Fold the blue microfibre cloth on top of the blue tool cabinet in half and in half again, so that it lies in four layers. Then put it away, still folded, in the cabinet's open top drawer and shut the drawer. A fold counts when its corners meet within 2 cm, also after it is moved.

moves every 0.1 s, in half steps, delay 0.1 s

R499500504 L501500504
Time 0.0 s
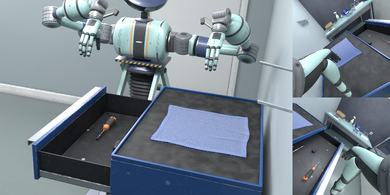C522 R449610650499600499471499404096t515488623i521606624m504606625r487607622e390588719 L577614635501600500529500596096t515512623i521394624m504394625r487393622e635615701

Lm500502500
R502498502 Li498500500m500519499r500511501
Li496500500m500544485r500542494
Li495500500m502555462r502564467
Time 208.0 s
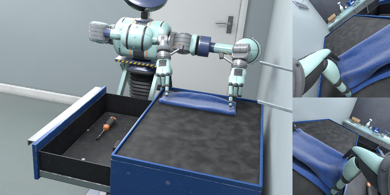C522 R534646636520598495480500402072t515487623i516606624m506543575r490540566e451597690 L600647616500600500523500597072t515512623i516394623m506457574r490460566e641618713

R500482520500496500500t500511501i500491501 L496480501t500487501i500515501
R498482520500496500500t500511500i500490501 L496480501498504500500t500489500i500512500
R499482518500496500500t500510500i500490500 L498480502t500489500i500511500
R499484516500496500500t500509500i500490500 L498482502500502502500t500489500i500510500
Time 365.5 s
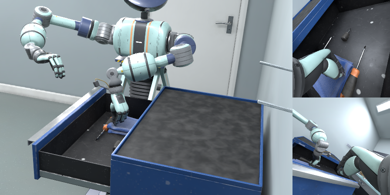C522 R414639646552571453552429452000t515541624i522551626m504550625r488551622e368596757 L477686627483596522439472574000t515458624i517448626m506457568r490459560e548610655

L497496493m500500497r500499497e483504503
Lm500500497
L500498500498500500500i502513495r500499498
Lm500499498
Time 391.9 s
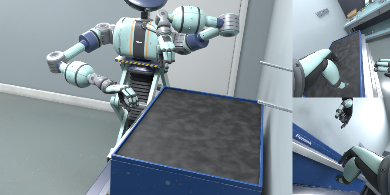C522 R491660623553571453552429453041t513518624i523575626m504572625r488573622e392640713 L527619630502600493474508596037t515489624i515417625m506456574r490460566e601578677

R447460533t501500500i499500499
R459466527r500501500
R480482519t501501500
R496494509
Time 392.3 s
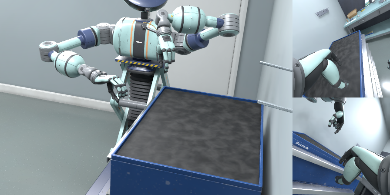C522 R481653628553571453553429453042t514518624i522575625m504575625r487575621e384630719 L527619630502600493474508596037t515489624i515417625m506456574r490460566e601578677

hold
Rt500501500i499499500
hold
R505498507
hold
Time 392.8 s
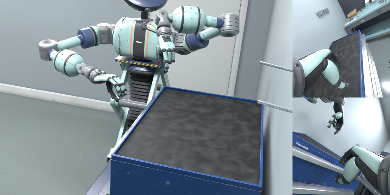C522 R481653628553571453553429453041t515519624i521575625m504575625r488575621e384630719 L527619630502600493474508596037t515489624i515417625m506456574r490460566e601578677

hold
hold
hold
hold
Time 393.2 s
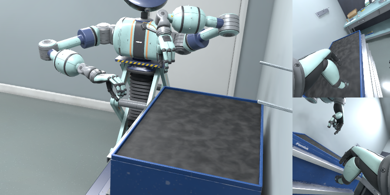C522 R481653628553571453553429453041t515519624i521574625m504575625r488575621e384630719 L527619630502600493474508596037t515489624i515417625m506456574r490460566e601578677

hold
hold
hold
hold
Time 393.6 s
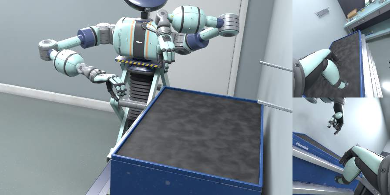C522 R481653628553571453553429453041t515519624i521574625m504575625r488575621e384630719 L527619630502600493474508596037t515489624i515417625m506456574r490460566e601578677

done
